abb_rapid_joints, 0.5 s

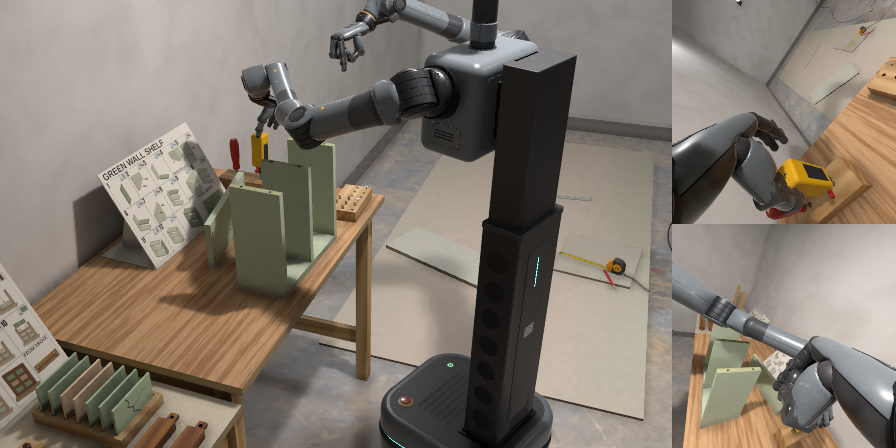R joints 59 57 -35 118 102 -61 2, 501 9 464, -11 34 -94, 36 89 28, 0, tips 24 44 81, 24 48 124, 6 44 75, -13 41 67. L joints 56 34 -40 69 71 -62 -45, 731 120 247, 25 10 -96, -32 95 1, 70, tips 17 -4 123, 28 -90 124, 6 -90 125, -16 -90 121. Torso joints 739. Base. Camera -917 1517 1092, 61 -63 -48, -72 -69 -1
T_ROB_R: MoveAbsJ [58.5,57.0,-34.8,118.3,102.0,-60.8,2.2], vmax, fine, tool0;
T_ROB_R: g_MoveTo 0.0;
T_ROB_R: Set_thumb [23.6,44.1,80.6];
T_ROB_R: Set_index [23.6,48.3,124.2];
T_ROB_R: Set_middle [5.6,43.8,75.1];
T_ROB_R: Set_ring [-13.1,40.5,66.8];
T_ROB_L: MoveAbsJ [55.8,33.8,-40.1,69.4,71.3,-61.9,-45.2], vmax, fine, tool0;
T_ROB_L: g_MoveTo 70.1;
T_ROB_L: Set_thumb [16.9,-3.5,123.2];
T_ROB_L: Set_index [27.5,-90.2,124.4];
T_ROB_L: Set_middle [5.6,-90.2,124.5];
T_ROB_L: Set_ring [-16.5,-90.5,120.9];
Set_torso [739.3];
Set_base [0.0,0.0,0.0];

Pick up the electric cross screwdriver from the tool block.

T_ROB_R: MoveAbsJ [58.5,57.0,-34.7,118.4,102.0,-60.8,2.2], vmax, fine, tool0;
T_ROB_R: Set_thumb [23.1,44.4,80.7];
T_ROB_R: Set_index [23.1,47.6,124.0];
T_ROB_R: Set_middle [5.6,43.3,75.8];
T_ROB_R: Set_ring [-12.9,39.9,67.3];
T_ROB_L: MoveAbsJ [55.8,27.6,-41.1,55.6,73.0,-56.0,-55.6], vmax, fine, tool0;
T_ROB_L: g_MoveTo 70.3;
T_ROB_L: Set_thumb [17.0,-3.4,123.2];
T_ROB_L: Set_index [27.3,-90.2,124.2];
T_ROB_L: Set_middle [5.6,-90.4,124.6];
T_ROB_L: Set_ring [-17.0,-90.6,120.9];
Set_base [-0.1,0.0,0.0];
